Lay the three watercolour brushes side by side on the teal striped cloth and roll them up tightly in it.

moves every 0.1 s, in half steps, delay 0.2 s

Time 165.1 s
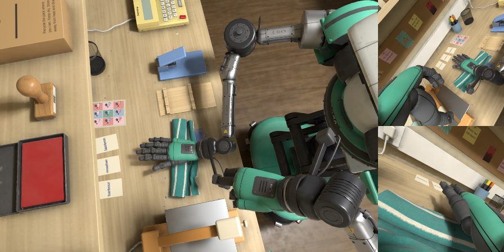C570 R483725300449585485414450510030t557603574i526643597m505654602r483645597l460623585e541674386 L532651272500600500596500472060t515491624i524416625m506416625r490459566l479461559e605637205

R459502501
R484500501
hold
hold
R507518499t499501500
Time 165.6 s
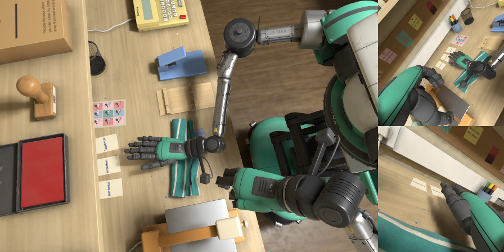C570 R475724300449585486414450510030t556603574i526643597m505654602r483645597l460623585e540672385 L532651272500600500596500472060t515491624i524416625m506416625r490459566l479461559e605637205

R513534500
R513540500e504514493
R506528501
R503518499t501500500
R504512500
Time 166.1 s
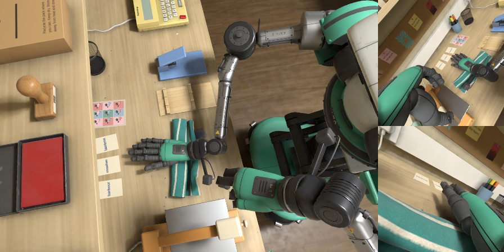C570 R477730300449585485414450510029t555604574i526643597m505654602r483645597l460623585e541675384 L532651272500600500596500472060t515491624i524416625m506416625r490459566l479461559e605637205

R509504500
R513502500t499500500
R516500499
R516500499t498501500
R518500500
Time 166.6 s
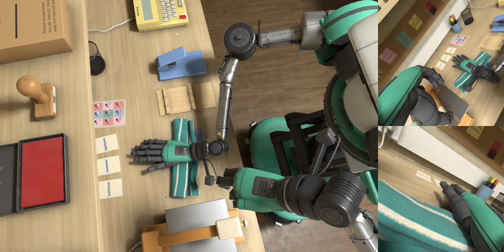C570 R479732300449585485414450510030t557603574i526643597m505654602r483645597l460623585e541676384 L532651272500600500596500472060t515491624i524416625m506416625r490459566l479461559e605637205

R516500499
R512500499t497500500
R504500500t498500500
Rt500499500
hold
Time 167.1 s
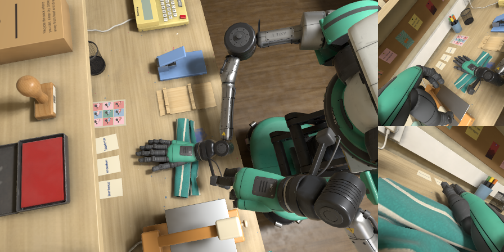C570 R483732300449585485414450510029t554605574i526643597m505654602r483645597l460623585e542676385 L532651272500600500596500472060t515491624i524416625m506416625r490459566l479461559e605637205

hold
Rt500500501
Rt501500501
Rt500500501
Rt501500500
R500500500
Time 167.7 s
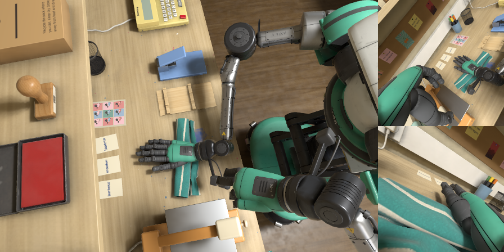C570 R483732300449585485414450510030t555604575i526643597m505654602r483645597l460623585e542676385 L532651272500600500596500472060t515491624i524416625m506416625r490459566l479461559e605637205

R504500500
R509500500
R513500500
R514500499
R516500499e498496499
R516500499t500500499
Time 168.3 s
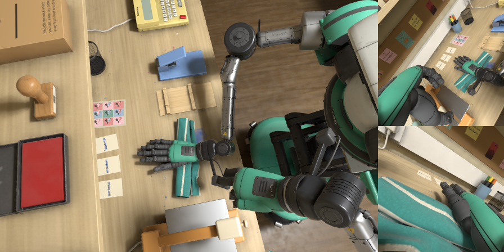C570 R484732300449585485414450510030t556604575i526643597m505654602r483645597l460623585e542677386 L532651272500600500596500472060t515491624i524416625m506416625r490459566l479461559e605637205

R512500499
hold
hold
hold
hold
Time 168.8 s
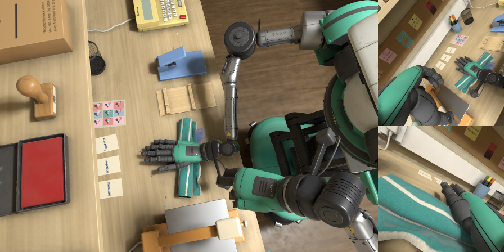C570 R487732300449585485414450510030t555604574i526643597m505654602r483645597l460623585e541676386 L532651272500600500596500472060t515491624i524416625m506416625r490459566l479461559e605637205

hold
R504500500
R512500499
R516500499
R516500499t499500501
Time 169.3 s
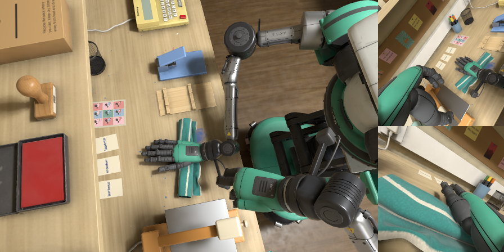C570 R487732300449585485414450510030t556604574i526643597m505654602r483645597l460623585e541676386 L532651272500600500596500472060t515491624i524416625m506416625r490459566l479461559e605637205

R513500500
R513500500
R509500500
hold
Rt500500499
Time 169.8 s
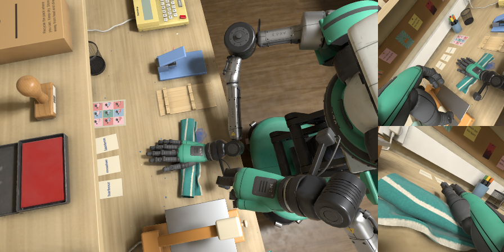C570 R491732300449585485414450510030t555604575i526643597m505654602r483645597l460623585e542677386 L532651272500600500596500472060t515491624i524416625m506416625r490459566l479461559e605637205

hold
hold
R505500498t498501500
R512500499t496502500
R516500499t496502500
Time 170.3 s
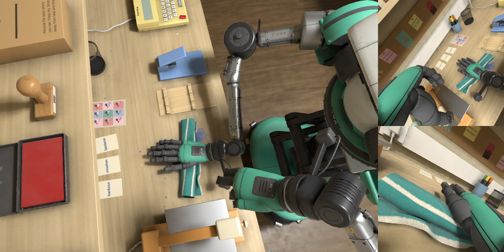C570 R492732300449585485414450510030t554604574i526643597m505654602r483645597l460623585e542677386 L532651272500600500596500472060t515491624i524416625m506416625r490459566l479461559e605637205

R515500501t498500500
R513502500
R513502500e497496496
R516500499t499500500
R516500499t499501500
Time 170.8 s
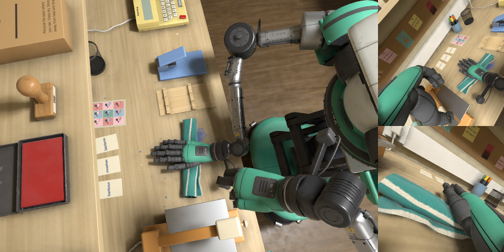C570 R495732300449585485414450510028t550605574i526643597m505654602r483645597l460623585e542678386 L532651272500600500596500472060t515491624i524416625m506416625r490459566l479461559e605637205

R514502499
R514502499
Rt501500500
Rt501499500
R500500500
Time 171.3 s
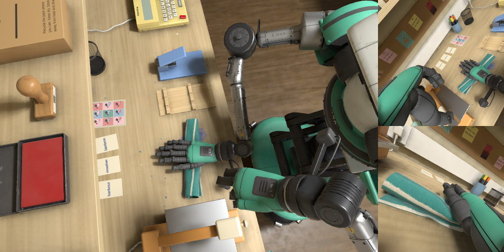C570 R499732300449585485414450510028t550606574i526643597m505654602r483645597l460623585e542678386 L532651272500600500596500472060t515491624i524416625m506416625r490459566l479461559e605637205

hold
R500500500t499500501
hold
R504500500
R509500500
R513502500t501500500
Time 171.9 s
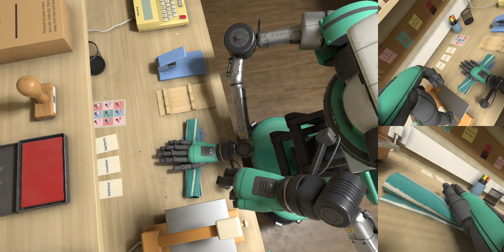C570 R499732300449585485414450510028t550605575i526643597m505654602r483645597l460623585e542678386 L532651272500600500596500472060t515491624i524416625m506416625r490459566l479461559e605637205

R516502499
R516502499
R516500499t501500499
R514500499
R514500499
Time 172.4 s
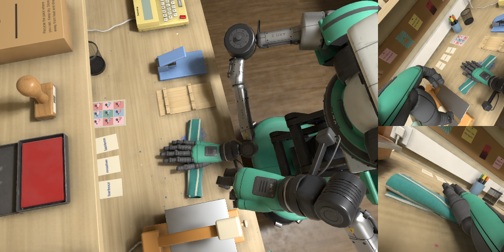C570 R503732300449585485414450510028t551605575i526643597m505654602r483645597l460623585e542679386 L532651272500600500596500472060t515491624i524416625m506416625r490459566l479461559e605637205

R516500499
R516500499
Rt499500500
R504500500t501500501
Rt503499501
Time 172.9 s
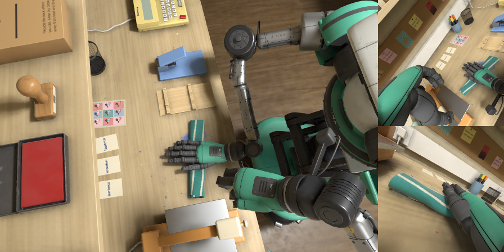C570 R506732300449585485414450510028t552605574i526643597m505654602r483645597l460623585e542679386 L532651272500600500596500472060t515491624i524416625m506416625r490459566l479461559e605637205

Rt504499500
hold
R500484500e496486498
R500464500l500499501
R504444505500500500500
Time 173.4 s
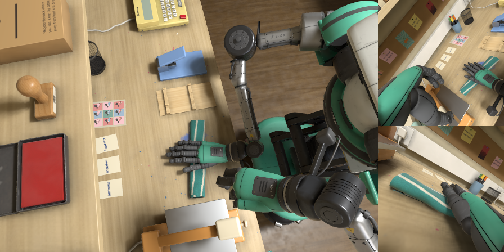C570 R507732300449585485414450510029t555604574i526643597m505654602r483645597l460623585e542680386 L532651272500600500596500472060t515491624i524416625m506416625r490459566l479461559e605637205

R511438510
R520430517e495466522
R529422527l500501499e496460529
R534416534e498460533
R538416536e500464534
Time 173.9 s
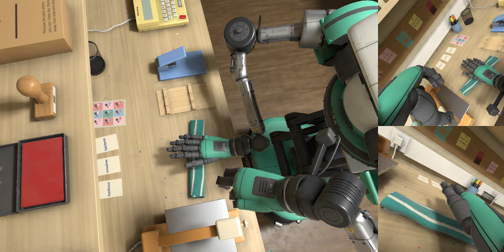C570 R509719302449585485414450510029t555604574i526643597m505654602r483645597l460622586e541673389 L532651272500600500596500472060t515491624i524416625m506416625r490459566l479461559e605637205

R536416535e501464532
R536416535e502466530
R527440526e502476522
R514472512
hold
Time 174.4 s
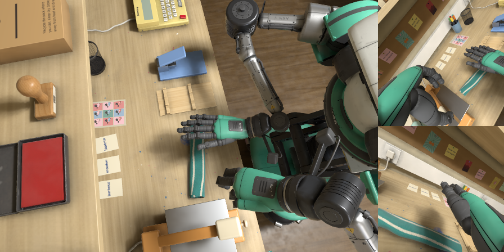C570 R518696311449585485414450510029t555604574i526643597m505654602r483645597l460623585e541663398 L532651272500600500596500472060t515491624i524416625m506416625r490459566l479461559e605637205

hold
hold
R500498500
hold
hold
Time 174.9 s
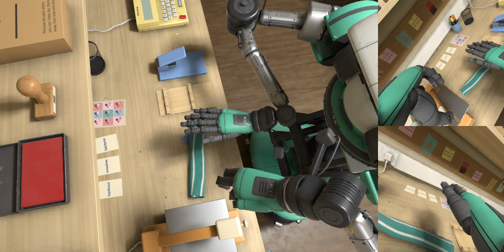C570 R519695312449585486414450510029t555604574i526643597m505654602r483645597l460623585e541662399 L532651272500600500596500472060t515491624i524416625m506416625r490459566l479461559e605637205

hold
hold
hold
hold
hold
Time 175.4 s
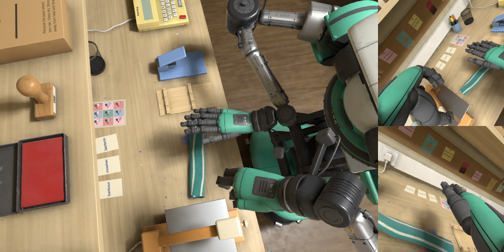C570 R519695312449585486414450510029t555604574i526643597m505654602r483645597l460623585e541662399 L532651272500600500596500472060t515491624i524416625m506416625r490459566l479461559e605637205

done
